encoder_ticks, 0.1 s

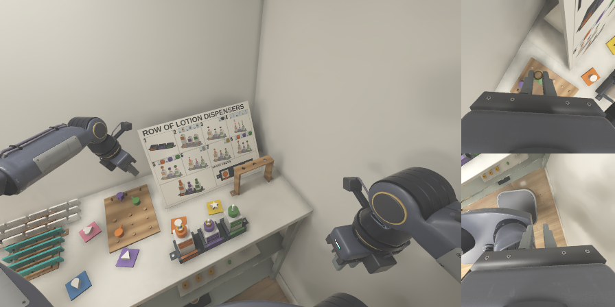R joints -14 -37 -3 132 -21 89 14, 170 -270 240, 0 0 -100, 0 -100 0, 20. L joints 28 45 44 75 -45 65 -24, 599 237 138, 19 -18 -97, -69 -72 0, 18. Torso joints 529. Base. Camera 53 -14 697, 71 -13 -69, -17 -98 0
1884,1632,2017,3548,1806,3064,2203,20,2371,2563,2554,2899,1536,2787,1773,18,529,0,0,2048

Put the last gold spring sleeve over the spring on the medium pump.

1884,1632,2016,3548,1805,3063,2203,20,2338,2508,2563,2959,1549,2791,1870,14,529,0,0,2048
